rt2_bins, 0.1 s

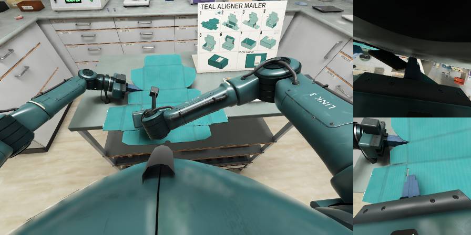R 472 79 898, 75 26 -61, 23 -97 -12, 0. L 606 106 898, 12 -89 -44, 99 14 0, 0. Base. Head -5 52. Camera 103 -7 1325, 61 -5 -79, -9 -100 0

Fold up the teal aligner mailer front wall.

0 128 128 128 128 128 128 255 128 127 130 126 128 127 254 128 128 128 128 128
